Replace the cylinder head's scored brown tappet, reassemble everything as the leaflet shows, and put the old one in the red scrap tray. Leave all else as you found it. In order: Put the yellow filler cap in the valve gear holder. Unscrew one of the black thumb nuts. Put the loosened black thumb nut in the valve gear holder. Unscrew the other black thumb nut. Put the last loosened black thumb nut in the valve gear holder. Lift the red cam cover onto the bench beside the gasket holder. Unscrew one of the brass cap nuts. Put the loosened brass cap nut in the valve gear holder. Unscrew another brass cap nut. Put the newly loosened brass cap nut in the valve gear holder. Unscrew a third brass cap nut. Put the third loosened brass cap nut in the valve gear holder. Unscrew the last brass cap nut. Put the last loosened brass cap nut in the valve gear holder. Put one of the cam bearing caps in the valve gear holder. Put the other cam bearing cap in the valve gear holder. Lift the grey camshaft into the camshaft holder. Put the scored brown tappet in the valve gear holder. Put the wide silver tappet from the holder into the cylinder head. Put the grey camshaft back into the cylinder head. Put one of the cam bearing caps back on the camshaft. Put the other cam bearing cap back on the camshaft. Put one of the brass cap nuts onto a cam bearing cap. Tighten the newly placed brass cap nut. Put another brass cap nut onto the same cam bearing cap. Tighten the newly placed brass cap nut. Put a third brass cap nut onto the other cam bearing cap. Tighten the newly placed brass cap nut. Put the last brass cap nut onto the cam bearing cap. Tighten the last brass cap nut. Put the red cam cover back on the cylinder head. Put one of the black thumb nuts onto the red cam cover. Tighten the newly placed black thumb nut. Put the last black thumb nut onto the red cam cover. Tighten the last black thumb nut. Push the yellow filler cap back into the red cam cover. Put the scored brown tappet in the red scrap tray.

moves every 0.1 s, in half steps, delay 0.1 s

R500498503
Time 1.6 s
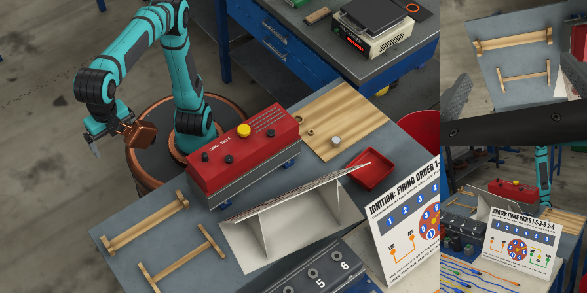C554 R402795466500600500580500560110

E490508
E465528
E432556
E400582
E380598
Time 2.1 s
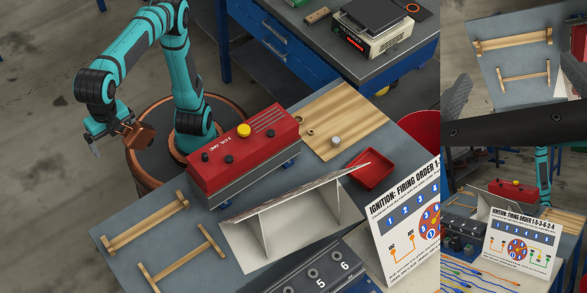C554 R402795466500600500580500560110

E377600
E392588
E424563
hold
hold
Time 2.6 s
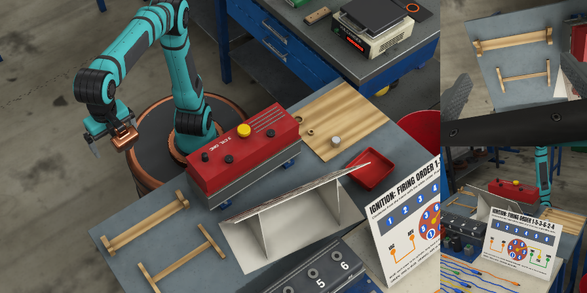C554 R402795466500600500580500560110

hold
hold
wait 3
R510486507
R524476515
R552474527
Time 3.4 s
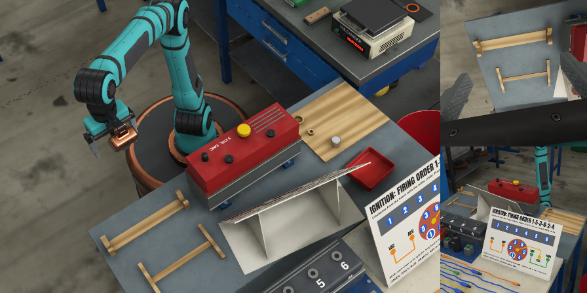C554 R403795466500600500580500560110

R579482537500502500500
R601496546
R608508549
R609516551498502499500
R609522551498502499460
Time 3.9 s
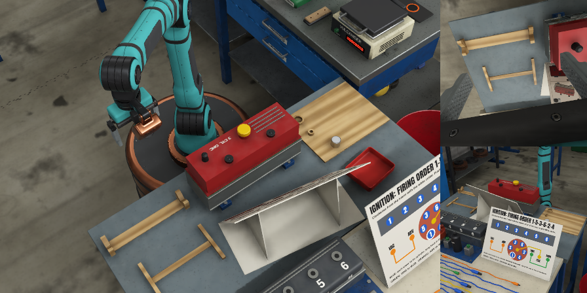C554 R420792474499600500580500559110

R609526551498502499460
R609528550501500498460
R608532549501500498476
R606534548
R605538549
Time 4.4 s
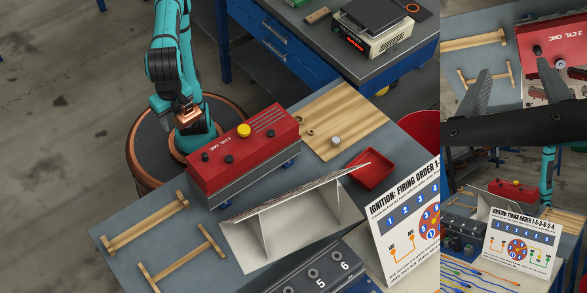C554 R447799486499600500581501559056

R605540549500502497500
R604544548
R602548546
R601554545
R597558542
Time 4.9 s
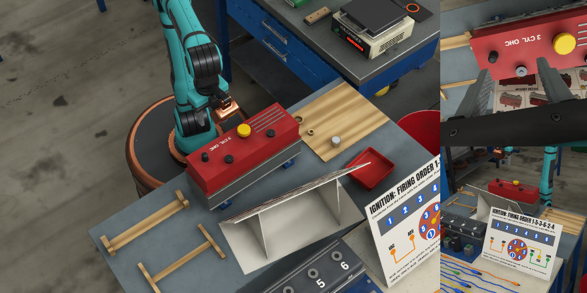C554 R471810496499600500581501558056

R590566539
R578572536500502497500
R555568527
R530554516
R511532505
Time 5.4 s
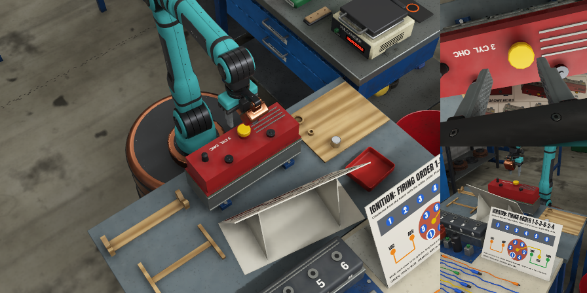C554 R488823503500600500582501557056

R503514502500500500500
hold
hold
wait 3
R499496502
R498496503
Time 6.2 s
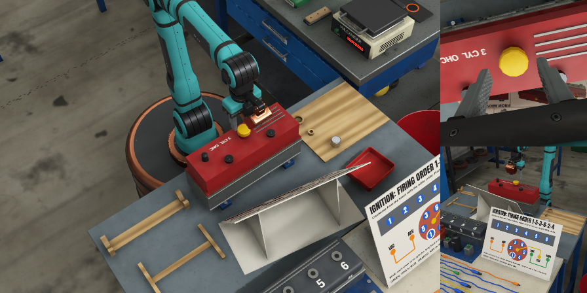C554 R489828504500600500582500557056

hold
hold
hold
R500510497
R502524494
R501538496
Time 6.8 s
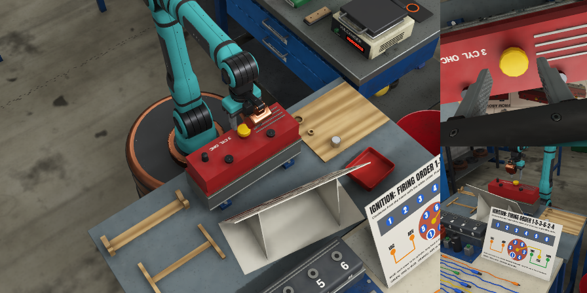C554 R489828504500600500582500557056

R500542497
R499534502
R499520502
hold
hold
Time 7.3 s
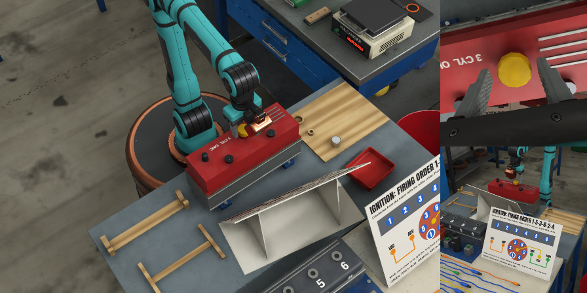C554 R490836503500600500582500557056

R499498502
R499498502500502500460
R499498502500502500460
R499498502500500500460
R497498501500500500490
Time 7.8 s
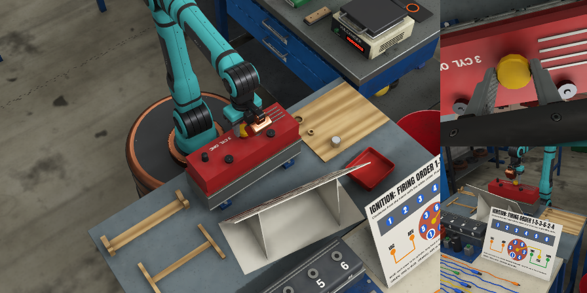C554 R490837503500600500582500557040

R499498502500500500490
R499498502500500500490
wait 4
R497482501
R499466502
R507446505
R519444508
R549452517
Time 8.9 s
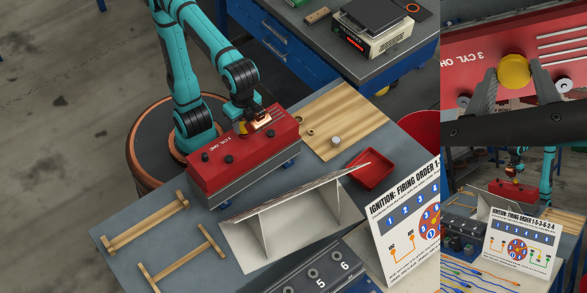C554 R490830503500600500582500557040

R579464526
R604482533
R613494537
R616506539
R616514539
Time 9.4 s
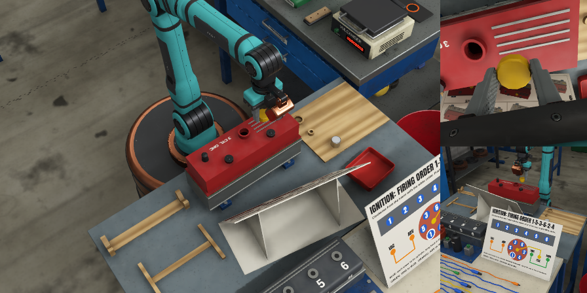C554 R510825509499600500582501557040

R616522536
R615528538
R613532537
R613536537
R611540536
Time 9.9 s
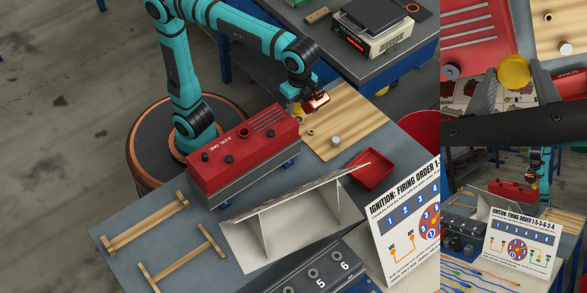C554 R534830517499600500582501557040

R610546535
R607550535
R605554534
R601560533
R598566531
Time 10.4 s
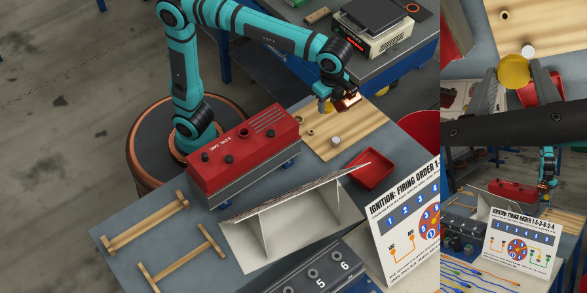C554 R561842525499600500582501557040

R592576529
R584584526
R567594522
R550598515
R528584509
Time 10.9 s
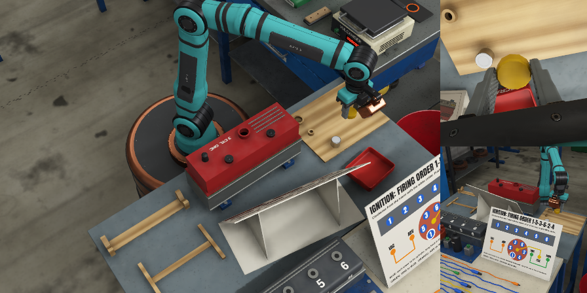C554 R580859531499600500582501557040

R511564505
R499534502
hold
hold
hold
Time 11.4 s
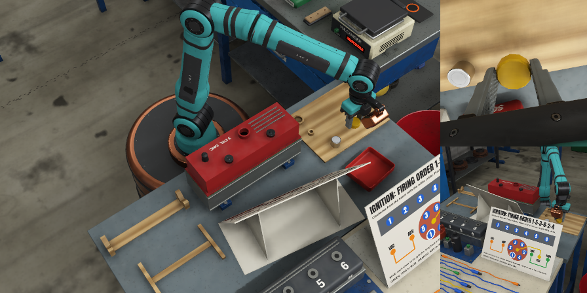C554 R584872532499600500582500557040

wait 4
R498496499
hold
hold
hold
R497512501
R497524501
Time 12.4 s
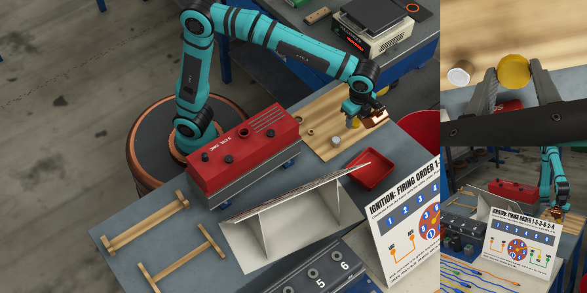C554 R584872532500600500582500557040

R497534501
R496534502
R496528502
R497520501
hold
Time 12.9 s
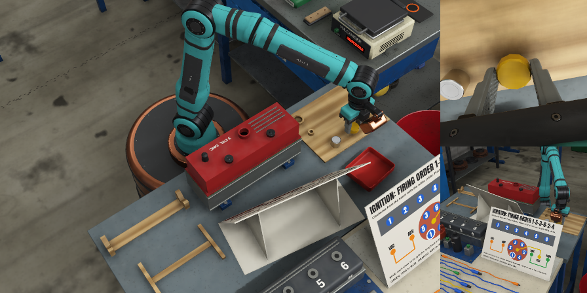C554 R584879532500600500582500557040

hold
R497500501
hold
hold
R497500501500500500514
R497500501500500500512
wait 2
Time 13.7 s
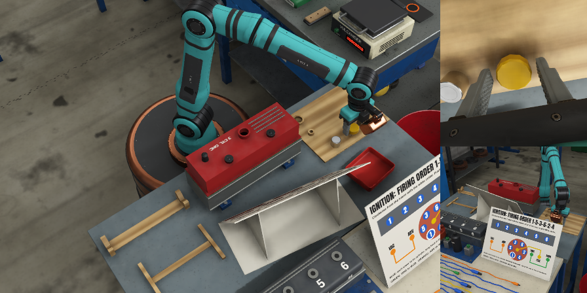C554 R583880532500600500582500557053

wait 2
R497478501
R496460499500502500500
R491440499498514499500
R486432495498528499500
R473424490500538500500
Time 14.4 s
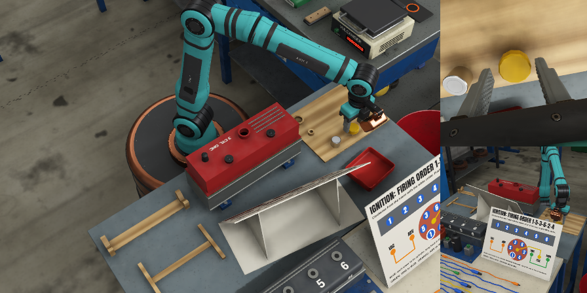C554 R583875532500600500584500555052

R459420483500542500500
R442418478500542500500
R431418473500542500500
R420418469500544500500
R412422464500544500489
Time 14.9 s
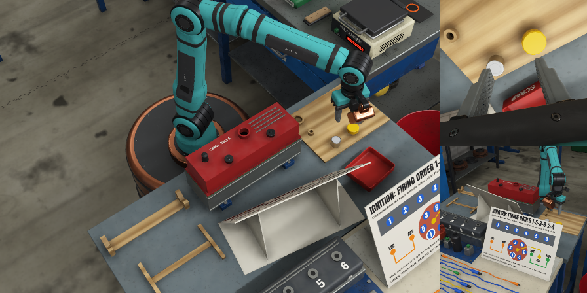C554 R574858528500600500597500526052

R405424464500542500500
R402428462500542500500
R400432459500542502500
R395436458500542502500
R394442457500542502500
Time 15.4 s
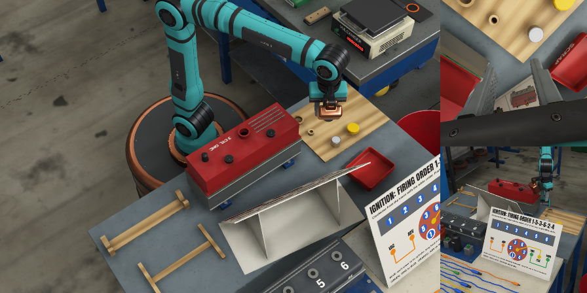C554 R553841519501600500600499491041

R392446458498542500500
R396454458498542500500
R401460461499542502500
R407470462501542502500
R415478466501542502500
